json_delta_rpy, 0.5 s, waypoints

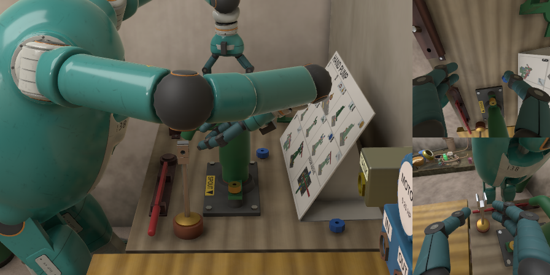R 356 -200 230, -86 9 -51, 10 99 0, 38, tips 0 -28 146, 12 27 146, -12 27 147. L 385 264 163, 1 1 -100, 98 -21 0, 83, tips 0 51 145, 12 -50 146, -12 -49 147. Base. Camera 437 -1281 757, -7 90 -44, 100 6 -4

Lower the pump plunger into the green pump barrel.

{"right": {"position": {"x": -47.3, "y": 5.5, "z": -29.5}, "rotation": {"roll": 0.0, "pitch": 0.0, "yaw": 6.6}, "thumb": {"thumb_x": 0.0, "thumb_y": -0.1, "thumb_z": 0.2}, "index": {"index_x": 0.0, "index_y": 0.4, "index_z": 0.1}, "middle": {"middle_x": 0.0, "middle_y": 0.4, "middle_z": 0.1}}, "left": {"position": {"x": 0.0, "y": -0.2, "z": -0.2}, "rotation": {"roll": 0.0, "pitch": 0.0, "yaw": -0.1}, "thumb": {"thumb_x": 0.0, "thumb_y": 0.2, "thumb_z": -0.3}, "index": {"index_x": 0.0, "index_y": -0.4, "index_z": 0.0}, "middle": {"middle_x": 0.0, "middle_y": -0.4, "middle_z": 0.0}}, "base": {"forward": -0.1, "left": -0.1, "turn_left": 0.0}}
